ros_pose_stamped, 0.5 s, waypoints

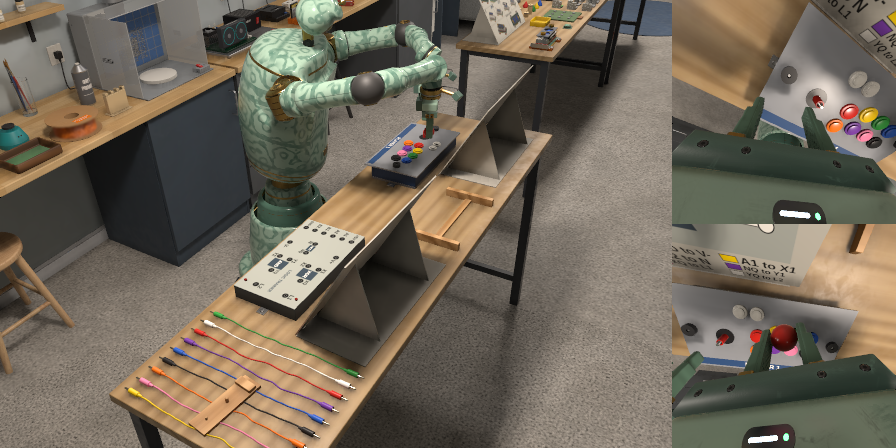R 541 -105 143, 0 0 -100, 5 -100 0, 34. L 510 88 119, 0 -1 -100, -2 -100 1, 54. Base. Camera 697 -1941 1035, -21 80 -56, 97 22 -5
right_pose: {position: {x: 0.5414, y: -0.1046, z: 0.1427}, orientation: {x: 1.000, y: 0.025, z: 0.001, w: 0.002}}
right_gripper: {position: 0.0336}
left_pose: {position: {x: 0.5102, y: 0.0885, z: 0.1191}, orientation: {x: 1.000, y: -0.008, z: 0.000, w: 0.003}}
left_gripper: {position: 0.0538}
base: {forward: 0.0000, left: 0.0000, turn_left: 0.000}

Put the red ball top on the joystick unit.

right_pose: {position: {x: 0.5331, y: 0.0117, z: 0.1327}, orientation: {x: 0.999, y: 0.041, z: 0.003, w: -0.004}}
right_gripper: {position: 0.0240}
left_pose: {position: {x: 0.5024, y: 0.2129, z: 0.1152}, orientation: {x: 1.000, y: -0.008, z: -0.003, w: 0.001}}
left_gripper: {position: 0.0598}
base: {forward: 0.0000, left: 0.0001, turn_left: 0.000}
